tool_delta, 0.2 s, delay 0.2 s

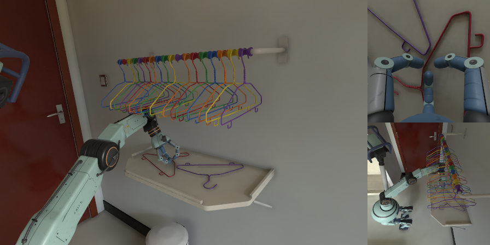R -87 464 990, 46 87 -20, -88 47 1, 21, tips 0 -19 133, 17 9 133, -16 9 132. Base. Camera 490, -2 27 96, 100 7 0

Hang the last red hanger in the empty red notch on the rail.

R488503518470486494501t500499500i500500500m500500500 B500500500
